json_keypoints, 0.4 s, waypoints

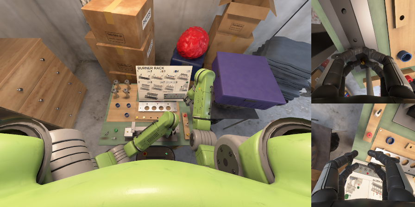R 455 -247 154, 0 0 -100, -35 94 0, 22, tips 19 -19 146, 18 19 147, -18 19 147, -18 -19 146. L 268 -71 52, 0 0 -100, 94 -34 0, 0, tips 18 5 145, 18 -8 145, -18 -13 144, -18 12 144. Base. Head 0 62. Camera 97 -1 806, 47 0 -88, 0 -100 0
{"right": {"points": [455.5, -247.1, 274.1, 462.2, -266.6, 154.1, 447.9, -227.5, 154.1], "thumb": [18.7, -18.8, 146.2], "index": [18.4, 18.8, 146.7], "middle": [-18.4, 19.3, 146.7], "ring": [-18.4, -19.2, 146.3]}, "left": {"points": [268.4, -71.4, 172.1, 277.6, -74.7, 52.0, 258.8, -67.9, 52.1], "thumb": [18.4, 4.7, 145.0], "index": [18.4, -7.9, 145.0], "middle": [-18.4, -12.5, 144.5], "ring": [-18.4, 12.2, 144.5]}, "base": [0.0, 0.0, 0.000], "head": [-0.002, 1.083]}

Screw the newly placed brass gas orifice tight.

{"right": {"points": [455.2, -247.3, 274.2, 462.0, -266.9, 154.2, 447.5, -227.6, 154.2], "thumb": [18.7, -18.0, 145.9], "index": [18.4, 19.1, 146.8], "middle": [-18.4, 19.8, 146.4], "ring": [-18.4, -19.1, 146.3]}, "left": {"points": [277.2, -79.5, 172.2, 282.5, -87.6, 52.2, 272.5, -70.3, 52.2], "thumb": [18.4, 2.1, 143.4], "index": [18.4, -2.9, 143.0], "middle": [-18.4, 0.8, 138.7], "ring": [-18.4, -1.4, 138.6]}, "base": [0.0, -0.1, 0.000]}
